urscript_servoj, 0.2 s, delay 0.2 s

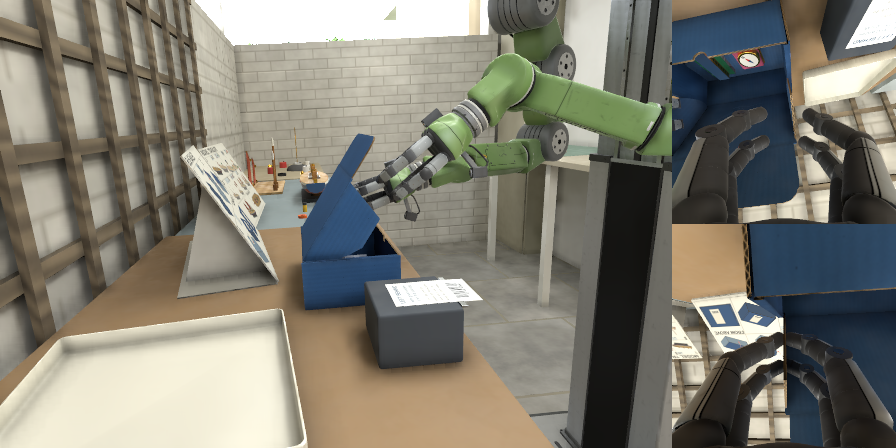R joints -28 -36 23 106 114 41 140, 501 -112 935, 96 -3 -29, 4 100 2, 0, tips 18 -5 146, 18 8 145, -18 8 146, -18 -6 146. L joints -31 -54 52 114 -5 -79 -47, 446 103 1002, 80 2 -60, 10 98 16, 39, tips 19 28 147, 18 -27 147, -18 -25 147, -18 26 146. Torso joints 752. Base. Camera 591 796 1112, -7 -97 -24, -100 8 -5
servoj([-0.4821, -0.6288, 0.3948, 1.8483, 1.9865, 0.7107, 2.4508]) # right
rq_move(255) # right
set_thumb([0.018, -0.005, 0.146]) # right
set_index([0.018, 0.008, 0.145]) # right
set_middle([-0.018, 0.008, 0.146]) # right
set_ring([-0.018, -0.006, 0.146]) # right
servoj([-0.5385, -0.9377, 0.9136, 1.9869, -0.0890, -1.3742, -0.8229]) # left
rq_move(177) # left
set_thumb([0.019, 0.028, 0.147]) # left
set_index([0.018, -0.027, 0.147]) # left
set_middle([-0.018, -0.025, 0.147]) # left
set_ring([-0.018, 0.026, 0.146]) # left
set_torso([0.752])
set_base([0.000, 0.000, 0.0000])

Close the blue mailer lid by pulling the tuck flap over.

servoj([-0.4810, -0.6366, 0.4019, 1.8392, 1.9628, 0.6959, 2.4840]) # right
set_thumb([0.018, 0.011, 0.137]) # right
set_index([0.018, -0.014, 0.134]) # right
set_middle([-0.018, -0.016, 0.132]) # right
set_ring([-0.018, 0.015, 0.133]) # right
servoj([-0.6621, -0.9440, 0.9305, 2.0446, -0.1275, -1.5016, -1.3135]) # left
rq_move(166) # left
set_thumb([0.019, 0.030, 0.147]) # left
set_index([0.018, -0.030, 0.147]) # left
set_middle([-0.018, -0.030, 0.147]) # left
set_ring([-0.018, 0.031, 0.146]) # left
set_base([0.000, 0.000, -0.0003])
